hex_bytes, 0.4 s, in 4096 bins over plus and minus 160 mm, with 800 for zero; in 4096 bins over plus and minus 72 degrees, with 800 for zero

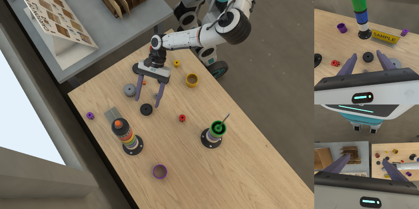R -19 650 840, 0 100 0, 41 0 -91, 128. L -86 1057 379, -25 70 -66, -94 0 35, 78. Base. Camera 1132, -4 94 33, 100 4 0

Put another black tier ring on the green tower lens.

8008008008008008000007C182C8838097FB801641800800800
